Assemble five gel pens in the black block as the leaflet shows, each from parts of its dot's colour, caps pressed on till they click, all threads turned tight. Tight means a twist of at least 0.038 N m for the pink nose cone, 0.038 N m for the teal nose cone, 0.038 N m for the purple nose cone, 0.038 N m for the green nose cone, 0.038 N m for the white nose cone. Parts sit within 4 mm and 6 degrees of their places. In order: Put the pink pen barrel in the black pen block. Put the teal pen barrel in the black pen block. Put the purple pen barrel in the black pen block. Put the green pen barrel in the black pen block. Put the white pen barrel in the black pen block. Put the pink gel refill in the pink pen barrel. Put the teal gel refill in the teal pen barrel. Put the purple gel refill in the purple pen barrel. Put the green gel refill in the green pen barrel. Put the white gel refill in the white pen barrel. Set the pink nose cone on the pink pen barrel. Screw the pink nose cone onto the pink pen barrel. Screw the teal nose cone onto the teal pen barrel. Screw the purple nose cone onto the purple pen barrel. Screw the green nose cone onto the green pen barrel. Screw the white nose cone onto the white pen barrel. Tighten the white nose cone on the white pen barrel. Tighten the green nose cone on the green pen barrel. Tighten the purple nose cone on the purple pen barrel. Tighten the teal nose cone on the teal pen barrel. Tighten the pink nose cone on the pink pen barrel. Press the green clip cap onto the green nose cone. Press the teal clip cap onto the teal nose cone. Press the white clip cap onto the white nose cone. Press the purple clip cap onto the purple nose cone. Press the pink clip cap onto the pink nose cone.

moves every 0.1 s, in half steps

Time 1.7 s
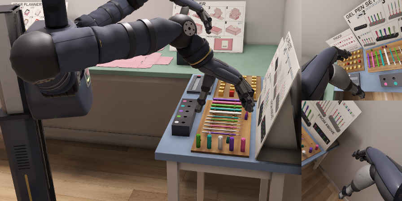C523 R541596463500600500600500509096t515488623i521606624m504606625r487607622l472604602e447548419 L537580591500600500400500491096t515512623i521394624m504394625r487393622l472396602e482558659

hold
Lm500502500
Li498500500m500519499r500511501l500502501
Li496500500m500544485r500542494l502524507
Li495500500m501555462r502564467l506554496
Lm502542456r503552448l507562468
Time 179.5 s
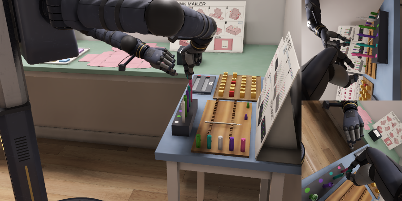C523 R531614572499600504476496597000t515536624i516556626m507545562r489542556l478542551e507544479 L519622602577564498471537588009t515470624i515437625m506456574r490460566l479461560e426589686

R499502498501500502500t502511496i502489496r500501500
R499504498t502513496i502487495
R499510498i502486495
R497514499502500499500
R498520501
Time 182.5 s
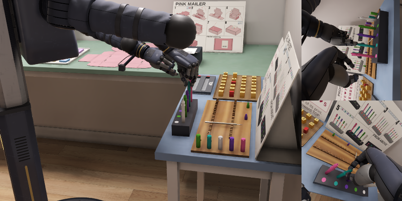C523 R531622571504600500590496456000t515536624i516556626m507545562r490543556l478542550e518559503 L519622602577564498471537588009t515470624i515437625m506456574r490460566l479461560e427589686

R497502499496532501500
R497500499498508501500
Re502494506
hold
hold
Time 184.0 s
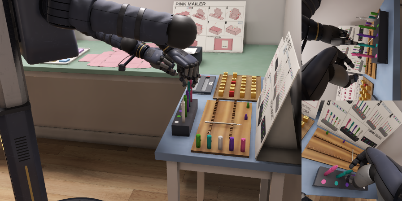C523 R531622571504600498586496449009t515529624i515564626m507545565r490542559l478541553e519560507 L519622602577564498471537588009t515470624i515437625m506456574r490460566l479461560e426589686

Rm500499504l501499503
Rm500500503r500500504
R500490500500498500500m499500502r500500502l500500502
R500476500500496500500r500500502l500500503
R511462496501494502500m500500502r500500502l500500502
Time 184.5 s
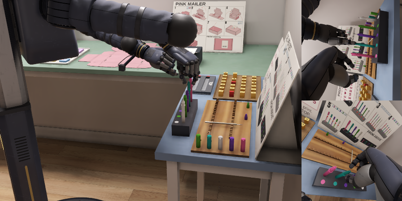C523 R531620571504600498587496450009t515530624i515564626m506544570r490541564l478540557e519559506 L519622602577564498471537588009t515470624i515437625m506456574r490460566l479461560e426589686

R526448491501492502500m500500502r500500502l500500502
R551464482500492500500m500500502r500499501
R574500474500492500500m500500502
R585528471500492500500m500500502l501499501e490496470
R585542471500494500500e491500475
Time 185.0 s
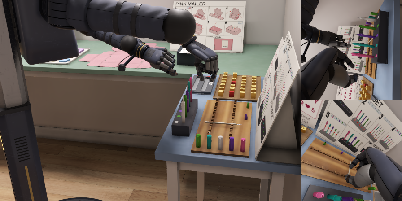C523 R549617565503600498590497457009t515530624i515564626m506544574r490540566l478539559e517554498 L519622602577564498471537588009t515470624i515437625m506456574r490460566l479461560e426589686

R583548471500494500500e493508486
R579552472502492499500e494510489
R577556473502492499500
R577560471500492500500
R572558475500492500500
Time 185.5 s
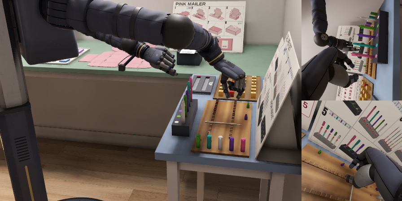C523 R571631558501600499593498464009t515530624i515564626m506544574r490540566l479539560e516557497 L519622602577564498471537588009t515470624i515437625m506456574r490460566l479461560e427589686

R562556478501494497500
R545546484501494497500
R528532490500492500500
R515522495
R504520499
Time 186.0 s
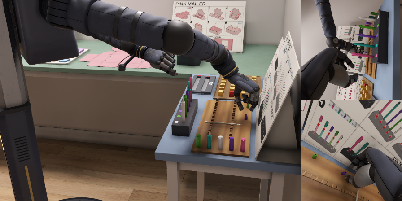C523 R580641554501600499595498468009t515530624i515564626m506544574r490540566l479539560e516562499 L519622602577564498471537588009t515470624i515437625m506456574r490460566l479461560e427589686

R501516502
R499510503
R498506501
hold
hold
R500502500
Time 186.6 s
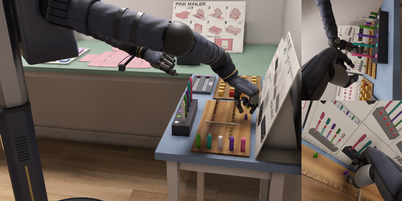C523 R580643555502600499595498468009t515530624i515564626m506544574r490540566l479539560e516563500 L519622602577564498471537588009t515470624i515437625m506456574r490460566l479461560e427589686

R499510498501500497500
R499518498
R499520498
R500520500
R500516500e503500509
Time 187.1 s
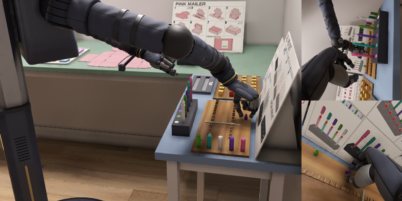C523 R580648554503600500595497468009t515530624i515564626m506544574r490540566l479539560e515566500 L519622602577564498471537588009t515470624i515437625m506456574r490460566l479461560e427589686

R500510500e502498506
hold
hold
Rt500504500i501495500
R500502500t500505500i501494500
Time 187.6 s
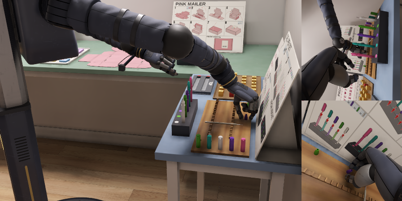C523 R580649554503600500595497468007t515531625i516562626m506544574r490540566l479539560e516565501 L519622602577564498471537588009t515470624i515437625m506456574r490460566l479461560e426589686

Ri501494500
Rt500505500i500494500
Rt500505500i500494500
Rt500504500
Rt501505498i501494498l500500499
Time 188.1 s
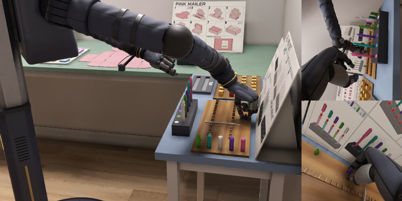C523 R580649555503600500595497468001t515534625i516556627m506544574r490540566l479539560e516565501 L519622602577564498471537588009t515470624i515437625m506456574r490460566l479461560e426589686

Rt501509497i502491496m500500497r500500497l500500498
Rt501510496l501500497
Rt501512497i502490497m500500497r500500497
Rm500500497r500500497l501501497
Rm500500497r500500497
